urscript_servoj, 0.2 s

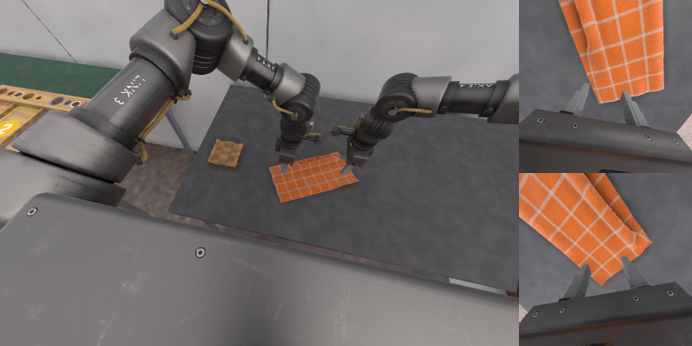R joints 98 27 -118 100 -65 2 74, 524 -223 861, 1 0 -100, 100 -5 1, 57. L joints 102 -7 -123 91 -55 12 95, 483 -7 860, -1 0 -100, -100 5 1, 57. Torso joints 723. Base. Head 12 60. Camera 115 13 1402, 49 10 -87, 21 -98 0
servoj([1.7099, 0.4783, -2.0560, 1.7473, -1.1328, 0.0403, 1.2964]) # right
rq_move(124) # right
servoj([1.7774, -0.1162, -2.1513, 1.5858, -0.9648, 0.2024, 1.6529]) # left
rq_move(124) # left
set_torso([0.723])
set_base([0.000, 0.000, 0.0000])
set_head([0.2098, 1.0479])

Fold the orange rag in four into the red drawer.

servoj([1.7015, 0.4986, -2.0305, 1.8392, -1.1575, -0.0013, 1.5280]) # right
rq_move(117) # right
servoj([1.7887, -0.1594, -2.1811, 1.5250, -0.9278, 0.2459, 1.4832]) # left
rq_move(117) # left
